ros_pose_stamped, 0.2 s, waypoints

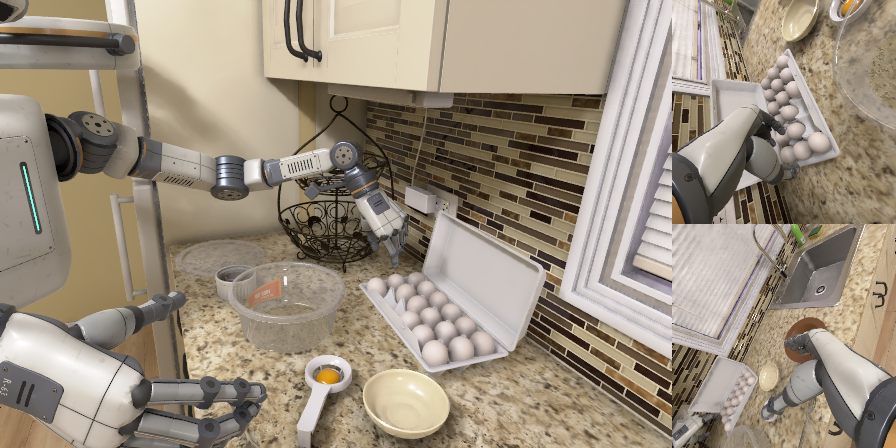R 513 -95 260, 26 92 -28, 88 -35 -34, 96, tips 15 -12 123, 21 106 124, 4 106 125, -13 107 122, -28 104 102. L 526 459 119, 9 38 -92, -79 59 17, 33, tips 15 -13 124, 15 -80 126, 6 -44 74, -10 -40 66, -22 -39 59. Camera 710 -327 477, -33 88 -34, 93 36 3
right_pose: {position: {x: 0.5128, y: -0.0952, z: 0.2598}, orientation: {x: -0.713, y: -0.363, z: -0.405, w: 0.442}}
right_gripper: {position: 0.0960}
right_thumb: {thumb_x: 0.0149, thumb_y: -0.0120, thumb_z: 0.1231}
right_index: {index_x: 0.0211, index_y: 0.1056, index_z: 0.1242}
right_middle: {middle_x: 0.0039, middle_y: 0.1063, middle_z: 0.1253}
right_ring: {ring_x: -0.0125, ring_y: 0.1067, ring_z: 0.1216}
right_little: {little_x: -0.0282, little_y: 0.1043, little_z: 0.1022}
left_pose: {position: {x: 0.5259, y: 0.4594, z: 0.1188}, orientation: {x: -0.425, y: 0.882, z: 0.157, w: 0.127}}
left_gripper: {position: 0.0334}
left_thumb: {thumb_x: 0.0150, thumb_y: -0.0134, thumb_z: 0.1242}
left_index: {index_x: 0.0147, index_y: -0.0801, index_z: 0.1256}
left_middle: {middle_x: 0.0064, middle_y: -0.0436, middle_z: 0.0740}
left_ring: {ring_x: -0.0103, ring_y: -0.0396, ring_z: 0.0660}
left_little: {little_x: -0.0216, little_y: -0.0394, little_z: 0.0592}

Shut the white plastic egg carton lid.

left_pose: {position: {x: 0.5344, y: 0.4615, z: 0.1345}, orientation: {x: -0.515, y: 0.837, z: 0.118, w: 0.142}}
left_gripper: {position: 0.0333}
left_thumb: {thumb_x: 0.0150, thumb_y: -0.0135, thumb_z: 0.1243}
left_index: {index_x: 0.0147, index_y: -0.0800, index_z: 0.1256}
left_middle: {middle_x: 0.0064, middle_y: -0.0436, middle_z: 0.0741}
left_ring: {ring_x: -0.0104, ring_y: -0.0397, ring_z: 0.0662}
left_little: {little_x: -0.0214, little_y: -0.0394, little_z: 0.0592}
